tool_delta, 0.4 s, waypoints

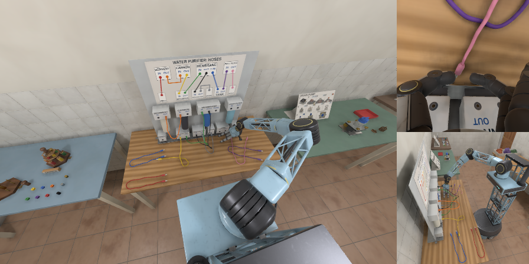R 331 1059 822, -14 96 22, -96 -7 -29, 27, tips 0 -27 158, 30 123 158, 0 23 160, -30 125 157. Base. Head -16 50. Camera 1887, 0 77 64, 100 0 0

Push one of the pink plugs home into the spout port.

R513501521501501500499t500500501i500502498m500500500r500500500 B500500500
